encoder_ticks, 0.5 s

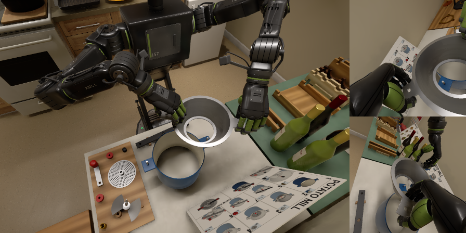R joints 85 48 -60 111 93 -78 4, 450 -123 287, 1 1 -100, 53 85 1, 48, tips 16 14 125, 21 77 125, 4 78 125, -12 80 122, -28 74 109. L joints 125 26 -121 84 111 -46 20, 579 71 294, 0 0 -100, -84 54 0, 35, tips 15 -21 124, 21 -71 126, 4 -71 125, -13 -66 121, -28 -67 109. Torso joints 405. Base. Camera 775 -247 759, -53 24 -81, 40 91 0
3013,2599,1366,3306,3106,1159,2093,48,16,14,125,21,77,125,4,78,125,-12,80,122,-28,74,109,3471,2345,675,3008,3308,1528,2274,35,15,-21,124,21,-71,126,4,-71,125,-13,-66,121,-28,-67,109,405,0,0,2048

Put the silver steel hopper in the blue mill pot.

2984,2579,1398,3011,3260,1046,1597,33,15,30,122,21,71,124,4,75,125,-12,78,122,-28,75,109,3533,2218,623,3080,3156,1496,2752,21,16,-34,121,20,-62,124,4,-66,123,-12,-66,122,-28,-68,109,406,0,0,2048
